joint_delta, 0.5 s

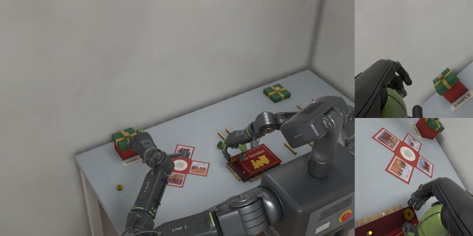R joints 68 40 -80 108 54 -58 31, 484 -65 846, 0 0 -100, 76 65 0, 30, tips 15 25 124, 23 69 125, 6 70 125, -10 40 66, -21 39 60. L joints 51 67 -52 119 18 -51 56, 570 294 992, 58 7 -81, -81 12 -57, 24, tips 16 -20 107, 16 -74 108, 6 -43 74, -10 -40 66, -22 -40 59. Torso joints 380. Base. Camera -649 836 2250, 66 -38 -64, -50 -87 0

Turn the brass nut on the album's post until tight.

R493496498497490504504501t500500500i500500500m500500499r500501499l500500500 L500500500500500500500499t500501500i500500500m500500499l500500499 B500500500
